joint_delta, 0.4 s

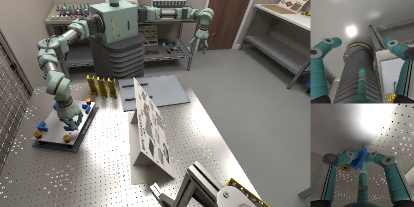R joints 92 60 -96 51 -119 105 98, 522 -594 102, 0 0 -100, 77 64 0, 7, tips 0 -17 146, 6 6 143, -6 6 143. L joints 88 63 -74 93 -138 130 -31, 487 424 179, 0 1 -100, 97 -23 0, 94, tips 0 55 146, 47 -27 147, -47 -27 147. Torso joints 327. Base. Camera 1139 -701 767, -50 53 -69, 69 73 6

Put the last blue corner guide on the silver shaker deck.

R500498500501500500502493t500512494i492493494m508493494 L500500500500500500500499i501500500m500500499 B500500500
